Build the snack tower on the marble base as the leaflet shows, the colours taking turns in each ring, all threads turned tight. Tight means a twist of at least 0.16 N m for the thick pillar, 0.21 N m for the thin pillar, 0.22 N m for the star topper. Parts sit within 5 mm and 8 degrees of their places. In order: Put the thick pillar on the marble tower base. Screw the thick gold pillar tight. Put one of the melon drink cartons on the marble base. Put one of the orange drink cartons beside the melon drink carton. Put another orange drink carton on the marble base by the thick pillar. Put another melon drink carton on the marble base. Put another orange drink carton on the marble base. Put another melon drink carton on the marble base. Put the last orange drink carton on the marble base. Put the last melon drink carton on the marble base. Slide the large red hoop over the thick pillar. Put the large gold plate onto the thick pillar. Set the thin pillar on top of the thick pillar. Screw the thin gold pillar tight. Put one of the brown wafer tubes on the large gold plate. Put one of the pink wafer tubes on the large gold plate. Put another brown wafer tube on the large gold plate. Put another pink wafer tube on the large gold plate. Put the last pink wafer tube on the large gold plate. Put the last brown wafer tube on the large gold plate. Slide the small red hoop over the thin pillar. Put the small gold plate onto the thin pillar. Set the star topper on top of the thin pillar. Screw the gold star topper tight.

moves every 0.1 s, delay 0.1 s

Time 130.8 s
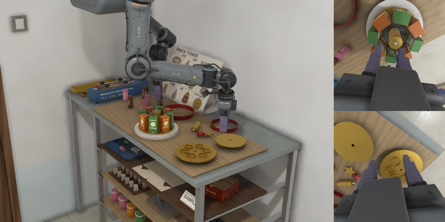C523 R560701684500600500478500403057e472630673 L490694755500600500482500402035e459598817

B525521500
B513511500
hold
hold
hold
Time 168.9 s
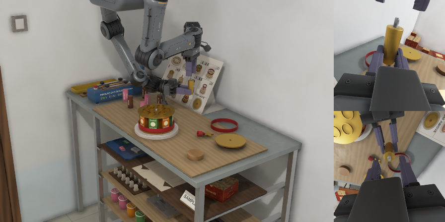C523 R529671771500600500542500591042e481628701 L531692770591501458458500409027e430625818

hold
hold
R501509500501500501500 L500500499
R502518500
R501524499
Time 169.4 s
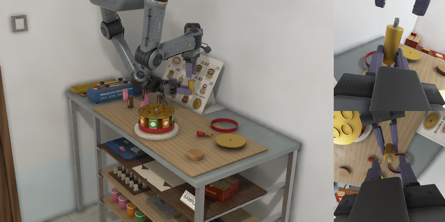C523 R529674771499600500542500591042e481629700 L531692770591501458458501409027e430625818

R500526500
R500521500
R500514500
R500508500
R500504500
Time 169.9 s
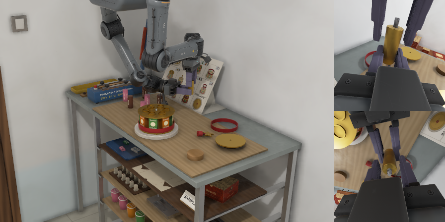C523 R529685771499600500542500591042e488630695 L531692770591501458458500409027e430625818

hold
hold
R500500500501500500460
R500500500501500500460
R500500500500500500460
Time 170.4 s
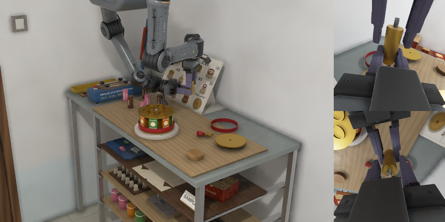C523 R529685771499600501542499591042e489630694 L531692770591501458458500409027e430625818

R500499500500500500460
hold
R500500500
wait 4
L500500500499500500518
hold
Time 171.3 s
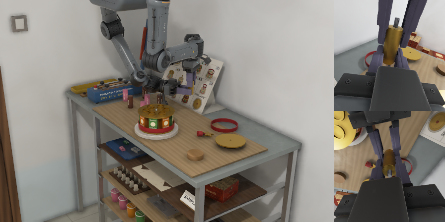C523 R529685771499600501542499591027e489630694 L531692770591501458458501409027e430625818

hold
L500500501500500500500
hold
hold
L496500501
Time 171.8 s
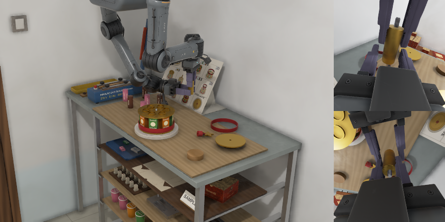C523 R529685771499600501542499591027e489630694 L531692770591501458458500409045e430625818

L489500504
L483500508
L479500511
L480500509
L485500506
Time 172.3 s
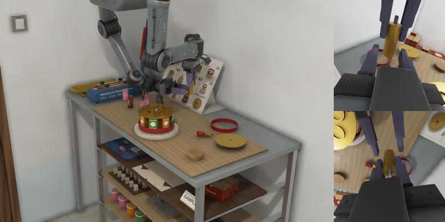C523 R529685771499600501542499591027e489630694 L526692773591501458458500409045e425624821

L492500504
L497500502
R498500499500496500500 L496501504501500503500
R493501496500490500500 L493503508504500509500e496488525
R485502493500479500500 L488505515508500517500
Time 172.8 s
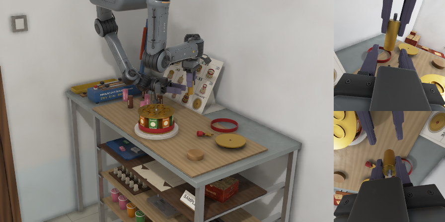C523 R529685771499600501540499592027e489630694 L519692775591503458458500409045e421623824

R477504488500466500500 L481507521512500525500
R471505484500458500500 L475509525514500530500
R469505482500454500500 L473509526514500532500
R469505481499452500500 L473508525514500532500
R469506482499452500500e494498482 L472507527515500532500e504471528
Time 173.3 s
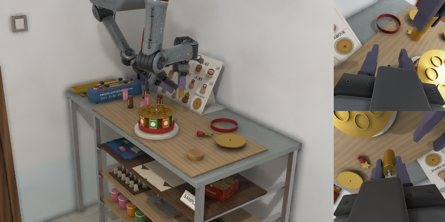C523 R517687765499600501485499599027e484629687 L510696786581546463458500409045e415607849

R469506482500453500500e500498476 L470507529514498532500e509475522
R469505482500453500500e505498474 L469506532513494531500e511482516
R468505482500453501500e509497475 L466505536511488529500
R470505483500455501500e513497478 L464503539508481526500
R475505485500461500500e515498483 L465503539504474521500
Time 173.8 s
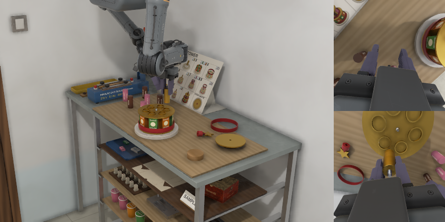C523 R498690754500600500408500539027e485628675 L491699804536593488467500405045e418595860

R480504489500470500500e514499488 L469503535501469514500
R485502492500479501500 L470502532500466508500
R490501495500486501500 L471502531500465505500
R494501497500491500500 L472502530499465504500
R498501499500496500500e506499495 L473501530498465503500
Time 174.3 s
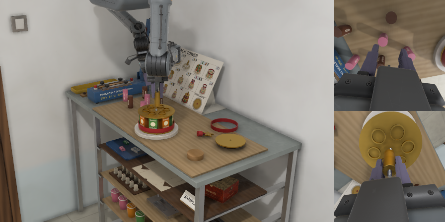C523 R488692748499600500401499487027e492627669 L473700824514599504525500403045e410591861

R499501500500499500500e504499495 L472501530498466503500
R499500499 L472501530498465503500
L472501529497465502500
L473501529497466502500
L473501529497466502500
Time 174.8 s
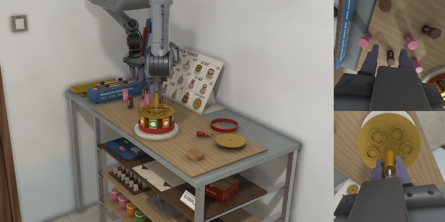C523 R487692747500600500401499483027e493627667 L457701840505600506580500440045e399584862

L473500528497466501500e488484503
L475500526497469501500
L479500522497473501500
L485501516498480500500
L490501511499487500500
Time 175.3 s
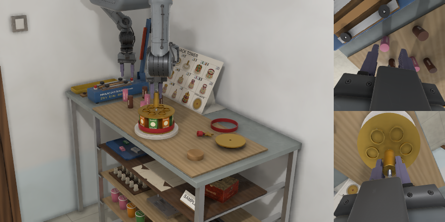C523 R487692747500600500401500483027e493627667 L444701855500600501600500496045e392576863

L495500507500492500500
L497500503500496500500
L498500501
hold
L500500500500500500500
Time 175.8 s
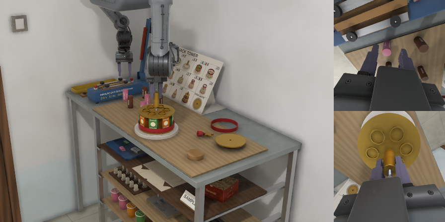C523 R487692747500600500401500483027e493627667 L440701858500600500599500511045e391575863

hold
hold
R500504501
R500507501
R500508500
R500508500
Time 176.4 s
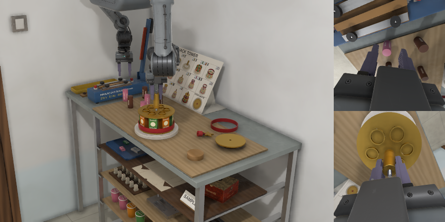C523 R487694748500600500401500483027e496627668 L440701858500600500599500511045e390575863

R500505500
R500503500
hold
R500500500
hold
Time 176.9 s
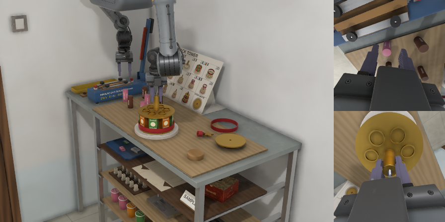C523 R487696748500600500401500483027e502627668 L440701858500600500599500511045e391575863

hold
R500501500
R500502500500503500500
R500502500500523500500
R500501500500545500500
R500501500500554500500
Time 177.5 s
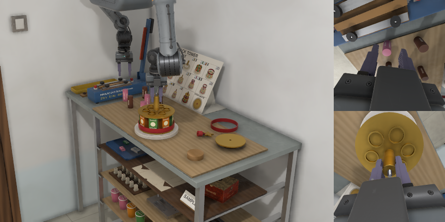C523 R487697748500600500400500498027e502627667 L440701858500600500599500511045e391575863

R500501500500556500500
R500501500500556500500
R500501500500556500500
R500501500500556500500
R500501500500556500500
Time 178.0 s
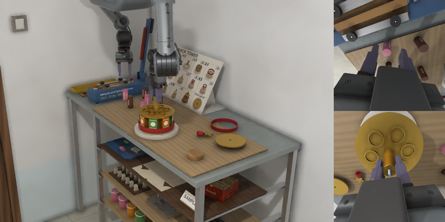C523 R488697748500600500449500586027e499625661 L440701858500600500599500511045e391575863

R500501500500556500500
R500501500500556500500
R500501500500556500500
R500501500500556501500
R499501500500555500500
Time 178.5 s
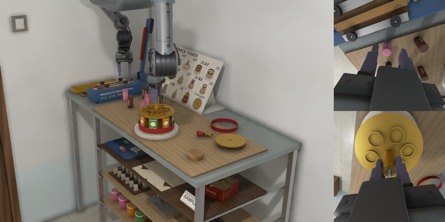C523 R488697747500600500550500586027e497624659 L440701858500600500599500511045e391575863

R499501500500556500500
R500501500500556501500
R499501500500555500500e491502507
R499501500500556500500
R500501500500556500500
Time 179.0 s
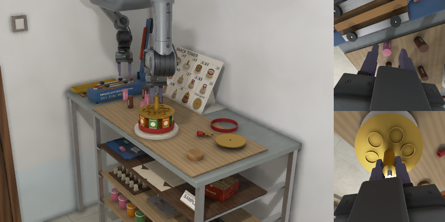C523 R487697747500600500600500498027e495625661 L440701858500600500599500511045e391575863

R499501500500555500500
R499501500500555500500
R500501500500555500500
R500501500500555500500
R500501500500556500500e482502510
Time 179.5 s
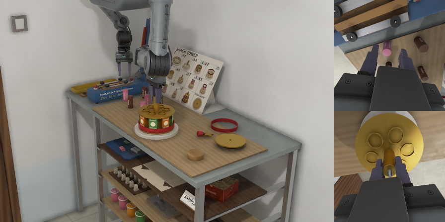C523 R487697747501600500547500412027e489627666 L440701858500600500599500511045e391575863

R499501500500555500500e492501504
R500501500500555500500e499501500
R500501500500555500500e498500500
R500501500500555500500e498500500
R500501500500555500500e499500499
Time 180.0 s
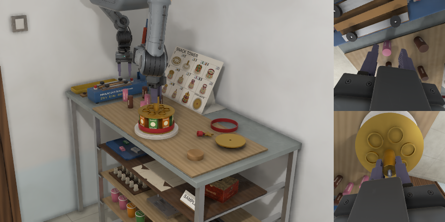C523 R487697747500600500445500416027e486627669 L440701858500600500599500511045e391575863

R500501500500555500500e498500500
R500501500500551500500e497500500
R500501500500532500500
R500501500500511500500
Re501499499
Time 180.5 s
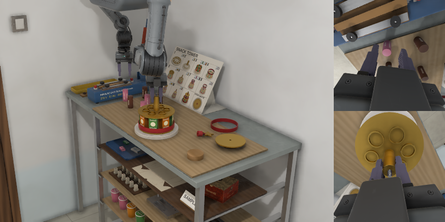C523 R487697747500600500400500492027e484627669 L440701858500600500599500511045e391575863

hold
hold
R500501500500499500510
hold
hold
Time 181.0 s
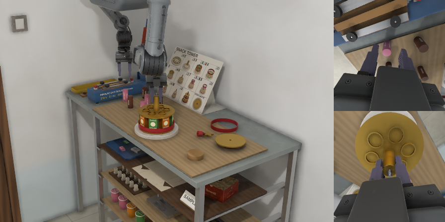C523 R487697748500600500400500494027e485627669 L440701858500600500599500511045e391575863

hold
hold
hold
R499500501500496500500
R500499500500476500500
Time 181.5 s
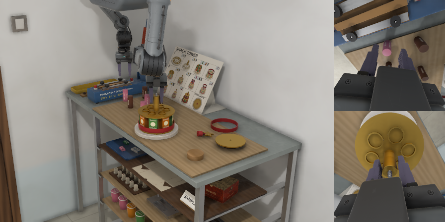C523 R487697747500600500400500493037e484627669 L440701858500600500599500511045e391575863

R501498500501455500500
R502498499501446500500
R499499499500444500500
R499500500500444500500
R500500501500445500500
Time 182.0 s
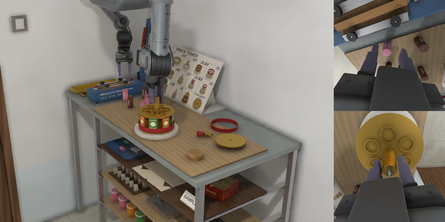C523 R487697747500600500435500424037e492626664 L440701858500600500599500511045e391575863

R500500500500445501500
R500500500500445501500
R499500500500445500500
R500500500500445500500
R501500500500445501500
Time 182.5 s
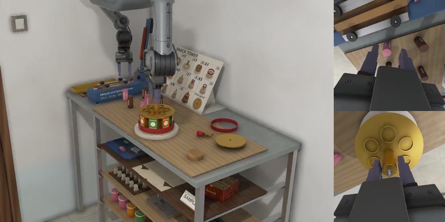C523 R487697747500600500525500403037e496625660 L440701858500600500599500511045e391575863

R499500500500444501500
R499500501500444500500
R501500500500445500500
R501500500500445500500
R499500500500445501500
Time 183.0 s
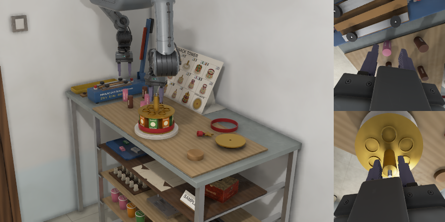C523 R488697747500600500599500486037e498624659 L440701858500600500599500511045e391575863

R500500500500445500500
R499500500500445500500
R500500500500444500500
R500500500500444501500
R499500500500445500500
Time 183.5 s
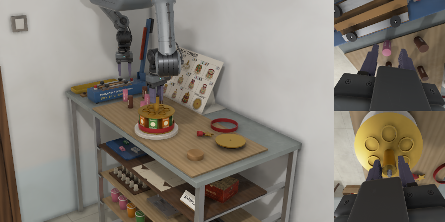C523 R488697748500600500560499580037e501625662 L440701858500600500599500511045e391575863

R500500500500446500500e511504517
R500500500500445500500
R500500500499445500500e510503515
R500501500499445500500e502502507
R499501500500445500500e498500502
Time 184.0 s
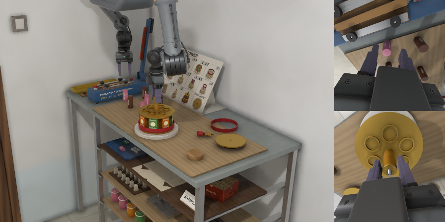C523 R488696747500600500459500591037e507627670 L440701858500600500599500511045e391575863

R499500499500445500500e499501500
R500500500500444500500e498500500
R500500501500444500500e500500501
R500500500500448500463e501499501
R500500500500468500500
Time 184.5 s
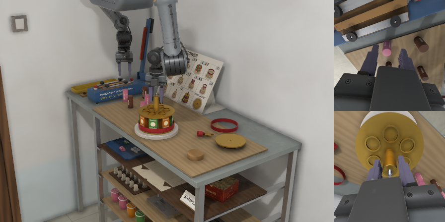C523 R487697747500600500400500508037e507627671 L440701858500600500599500511045e390575863

R500500500500490500500
hold
R500500500500500500500
hold
R500500500500504500500
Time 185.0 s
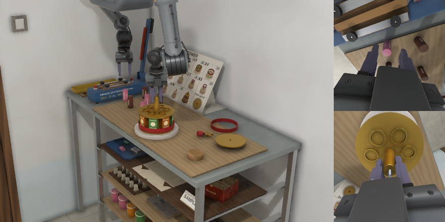C523 R487697747500600500402500479027e508627671 L440701858500600500599500511045e391575863

R500500500500524500500
R500500500500545500500
R500500500500554500500
R500500500500556501500
R500500500500556501500
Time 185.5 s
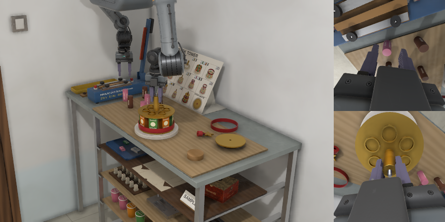C523 R487697747500600500406500535027e503626667 L440701858500600500599500511045e391575863

R500500500500556500500
R500500500500555500500
R500500500500555500500
R500500500500555500500
R500500500500555500500
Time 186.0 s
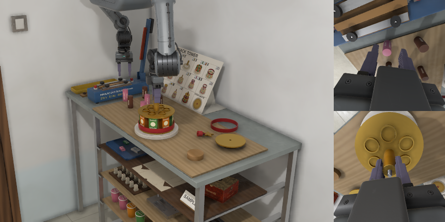C523 R488697747500600500486500599027e499625661 L440701858500600500599500511045e391575863

R500500500500555500500
R500500500500555500500
R500500500500556500500
R500500500500555500500
R500500500500555500500
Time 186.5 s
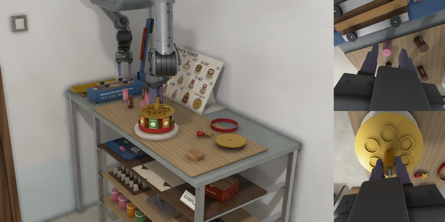C523 R487697747500600500580500559027e497624659 L440701858500600500599500511045e391575863

R500500500500556500500
R500500500500555500500
R500500500500554500500e492503508
R500500500500555500500
R500500500500555500500
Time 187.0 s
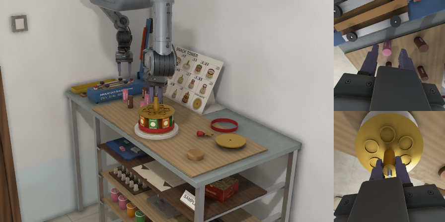C523 R487697747500600500595500467027e495625661 L440701858500600500599500511045e391575863

R500500500500555500500
R500500500500555500500
R500500500500555500500
R500500500500555500500
R500500500500555500500e488500506
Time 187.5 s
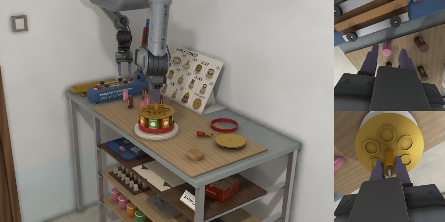C523 R487697747500600500506500400027e488627667 L440701858500600500599500511045e391575863

R500500500500555500500e495500501
R500500500500555500500e498500500
R500500500500555500500e503500499
R500500500500556500500e500500500
R500500500500551500500e500500501
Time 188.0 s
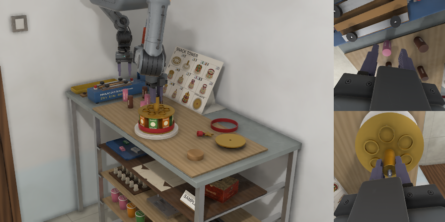C523 R487697747500600500422500438027e484627669 L440701858500600500599500511045e391575863

R500500500500532500500
hold
R500500500500501500500
R500500500500500500500
hold
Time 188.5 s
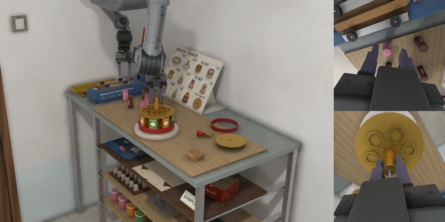C523 R487697747500600500400500493027e483627669 L440701858500600500599500511045e391575863

hold
R500500500500500500510
hold
hold
hold
R500500500500496500500
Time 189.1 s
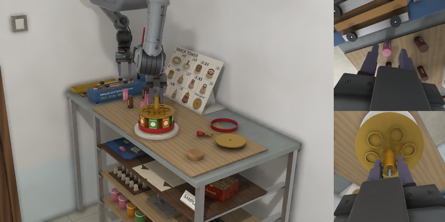C523 R487697747500600500400500493037e483627669 L440701858500600500599500511045e391575863

R500500500500476500500
R500500500500455500500
R501500500500446500500
R500500500500445500500
R499499500500445500500
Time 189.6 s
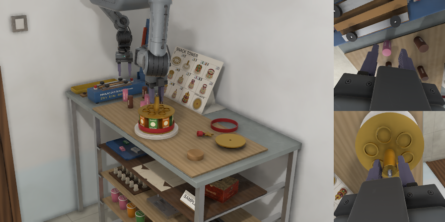C523 R488697748500600500414500449037e490627666 L440701858500600500599500511045e391575863

R500499500500445501500
R500500500500445501500
R499500500501445500500
R500500500501444500500
R501500500500445500500
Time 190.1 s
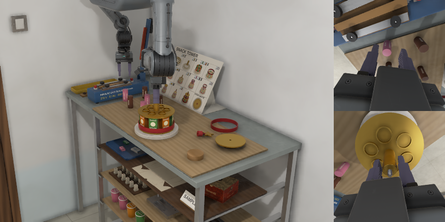C523 R487697748500600500503500400037e495625661 L440701858500600500599500511045e391575863

R500500500500445500500
R500500500500445500500
R499500500500445501500
R500500501500445501500
R499500501500444500500
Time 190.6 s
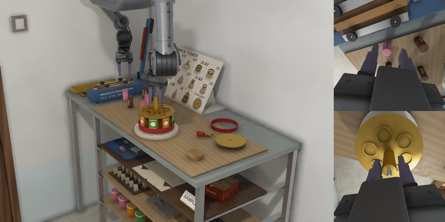C523 R488697747500600500594500465037e497624659 L440701858500600500599500511045e391575863

R500500500500445500500
R500500500500445500500
R499500500500445500500
R500500500500445500500
R500500500500445500500e507504513
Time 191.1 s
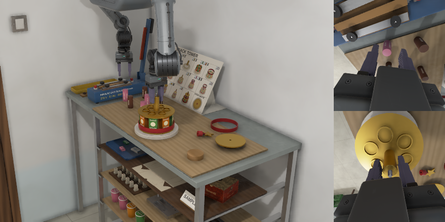C523 R487697748500600500576500565037e500625661 L440701858500600500599500511045e391575863

R500500500500444500500
R501500500500445500500
R499500500499445500500
R499500500499445500500
R500500500500445500500e510500510
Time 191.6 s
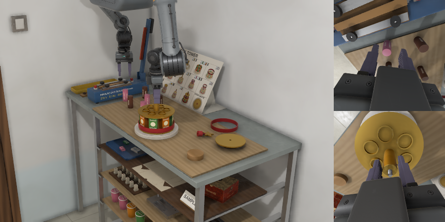C523 R488697747500600500479500598037e505627669 L440701858500600500599500511045e391575863

R501501499500445500500e503499501
R499501499500445500500e499500500
R499500500500444500500e500500501
R501500501500444500500e499499500
R500500500500448500463e498499498
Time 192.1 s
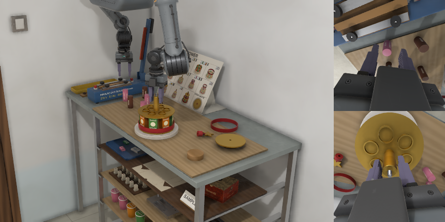C523 R487697747500600500404500529037e508627672 L440701858500600500599500511045e390575863

R500500500500468500500
R500500500500489500500
hold
hold
hold
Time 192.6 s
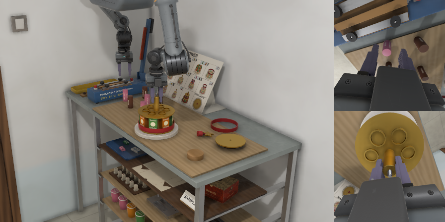C523 R487697747500600500402500479027e508627672 L440701858500600500599500511045e391575863

R500500500500504500500
R500500500500524500500
R500500500500545500500
R500500500500554500500
R500500500500556500500
